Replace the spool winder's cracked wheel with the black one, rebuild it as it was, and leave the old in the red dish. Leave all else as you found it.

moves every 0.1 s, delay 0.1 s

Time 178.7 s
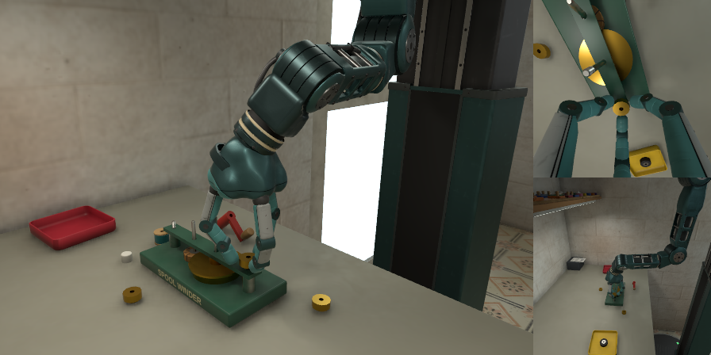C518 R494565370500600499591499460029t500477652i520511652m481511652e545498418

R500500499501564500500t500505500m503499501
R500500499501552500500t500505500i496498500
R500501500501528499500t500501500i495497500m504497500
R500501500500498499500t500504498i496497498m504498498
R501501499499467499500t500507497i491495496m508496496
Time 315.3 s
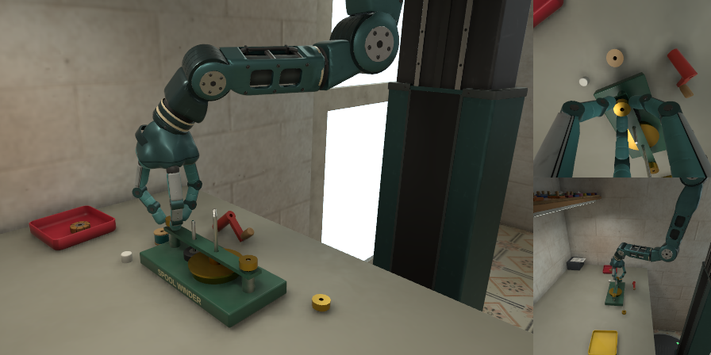C518 R461566402500600500600500508023t500481652i518510653m483510653e540498423

R500502501500504500500t500501500i499499500m501499500
R501502500500526499500t500503498i495497497m505497497
R500501500500540499500t500508497i491495495m509495495
R500501500500550500500
R500501500501557500500
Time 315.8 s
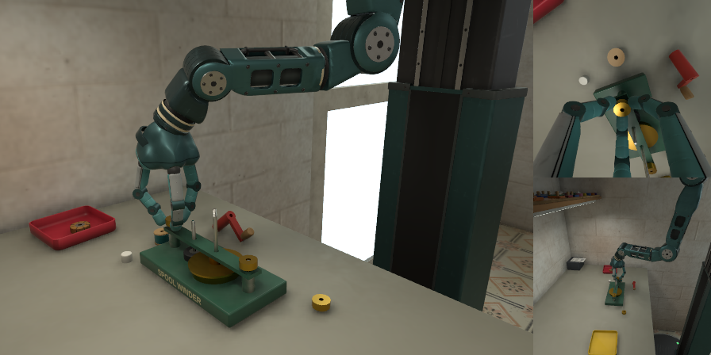C518 R461566402501600499596499474021t500481652i516509652m484509652e537498421

R500500500501562500500m509495496
R500500499500564500500t500508496i491494495m510494495
R500500499500564500500
R499500499500564499500
R499500499500563499500
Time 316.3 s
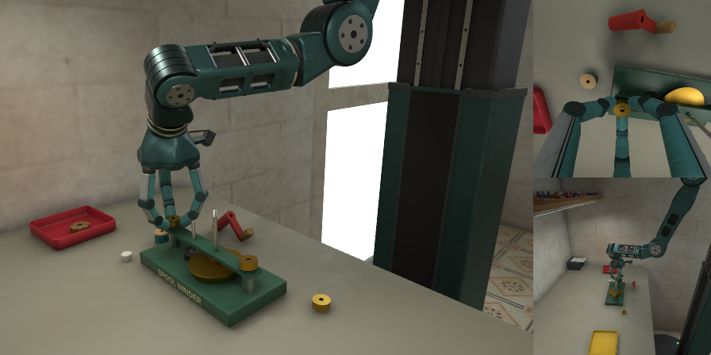C518 R461566402499600500521500402020t500482652i516509652m484509652e520492412

R499499499500562499500t500507497i491495496m509495496
R499499500500546499500t500503499i496498498m504498498
R499498500t500499500i499500500m499500500
R499498500499488500500i501500500
R500499499499459500500t500498500i501501500m498501500
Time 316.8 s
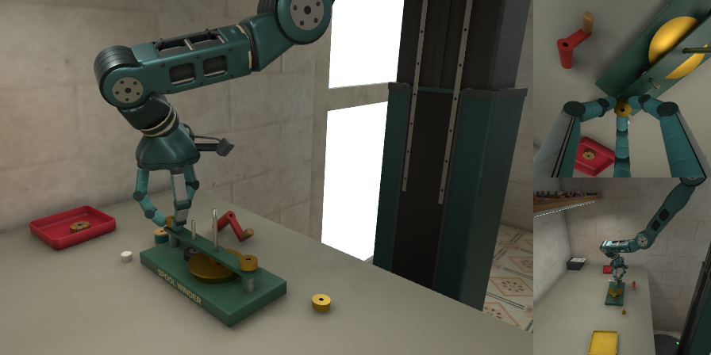C518 R461566402500600500456500410023t500480652i518510653m483510652e511487410

R500499499499442500500t500498500i501501499m498501500
R501500500500437500500t500497500i502501499m497502500
R501500500500437501500t500498500
R501500500500437501500
R501500501500437500500i501501500m499501500
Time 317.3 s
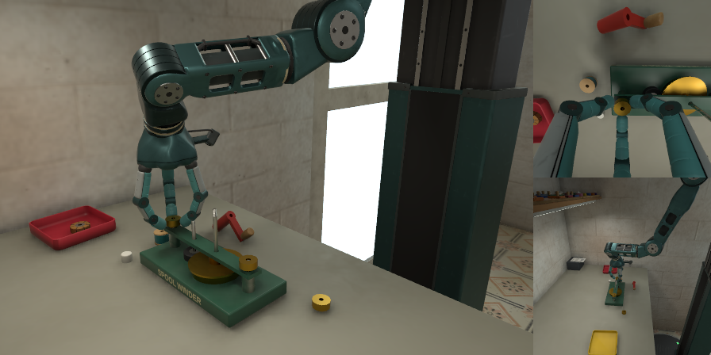C518 R461566402500600500548500412029t500477652i520511652m481511652e529495416

R501501501500437500500m500500501
R500500500499441501500t500504500i497498500m504498500
R500500500499447501500
R500500500499455501500t500504501i497498501m505497500
R499501501500472501500t500504500i497498501m504498500
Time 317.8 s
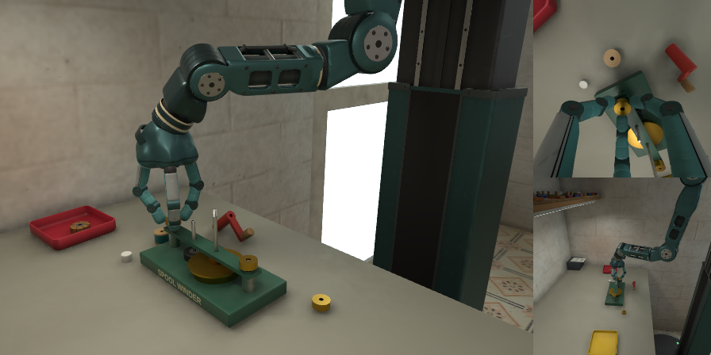C518 R461566402500600500600500496024t500480652i518510652m483510652e540498423

R499502501500491500500t500501500i499500500m501499500
R500502500500515500500t500503498i495497497m505497497
R501502500500534499500t500505497i492495495m510495495
R500501500500546500500i493496496m509495495
R500501500500554500500
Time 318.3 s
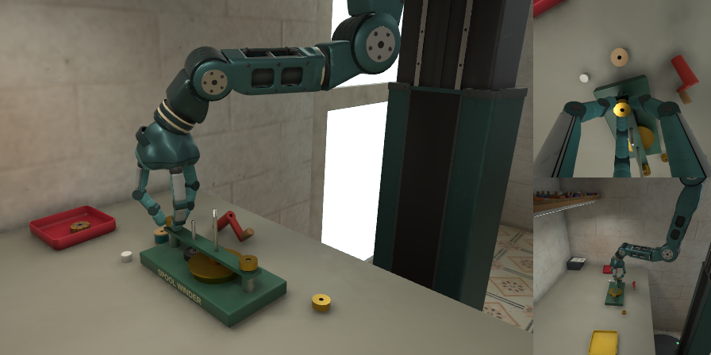C518 R461566402501600500598499482021t500482652i517510652m484509652e538498422

R500500499500560500500t500506497i492496496m510495495
R500500499500563500500t500507497i491495496m511494495
R499500500501563500500
R499500500500563499500
R499500499500564499500
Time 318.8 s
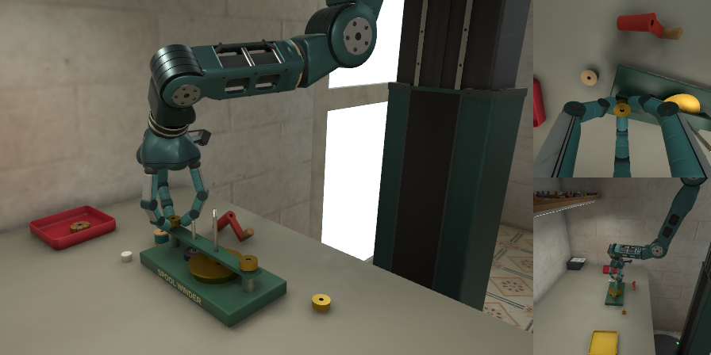C518 R461566402499600500522500402020t500482652i516510652m484509652e523493413

R499500500500564499500
R499499500500556499500
R499499500500534499500
hold
R500500500499502500500
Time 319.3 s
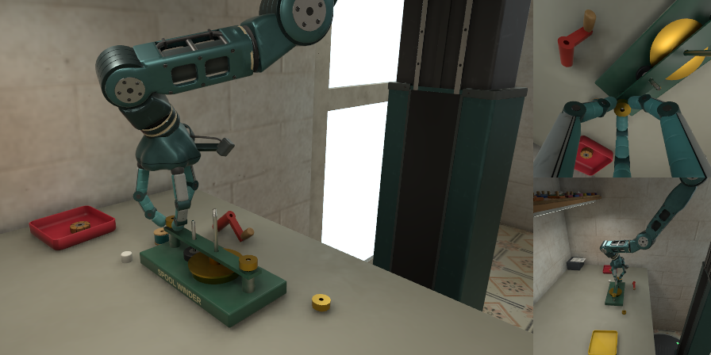C518 R461566402500600501450501414021t500482652i517510652m484509652e509487410

hold
Rt500505498i493496497m508496496
Rt500503499i496498498m505497498
R499499500t500501500i499499500m501499500
R499498500500493500500t500499500i501500500m499500500
